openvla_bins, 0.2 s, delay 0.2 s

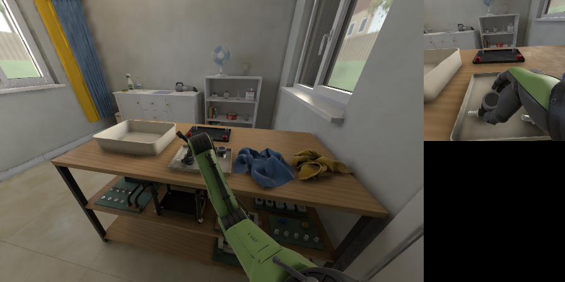R -107 72 694, -53 59 61, 45 -42 79, 59, tips 15 10 124, 24 84 125, 6 84 125, -10 40 66. Base. Head -35 28. Camera 1193, 0 -88 -47

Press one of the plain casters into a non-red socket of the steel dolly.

128 128 128 128 128 128 127 128 131 128 128 125 128 128 126 128 128 128 128 128 128 128 128 128
